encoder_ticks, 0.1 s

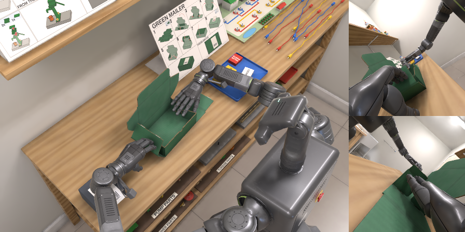R joints 65 33 -49 60 128 -85 -92, 546 -126 811, -4 59 -81, -24 78 58, 30, tips 56 104 74, 27 143 97, 4 154 102, -17 145 97, -40 122 86. L joints 86 65 -83 96 155 -55 -83, 478 180 893, 4 -57 -82, -7 81 -58, 80, tips 15 1 124, 21 -93 125, 4 -96 125, -12 -96 122, -28 -95 107. Torso joints 184. Base. Camera -11 593 2018, 39 -45 -81, -74 -67 2
2790,2422,1493,2734,3508,1077,996,30,56,104,74,27,143,97,4,154,102,-17,145,97,-40,122,86,3022,2791,1102,3137,3817,1418,1102,80,15,1,124,21,-93,125,4,-96,125,-12,-96,122,-28,-95,107,184,0,0,2048

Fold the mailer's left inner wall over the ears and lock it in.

2789,2420,1484,2729,3496,1077,998,27,56,104,74,30,139,102,4,154,102,-17,145,97,-40,117,91,2936,2752,1193,3149,3811,1456,1110,72,15,-4,124,21,-90,125,4,-91,125,-12,-91,122,-28,-92,108,184,0,0,2048
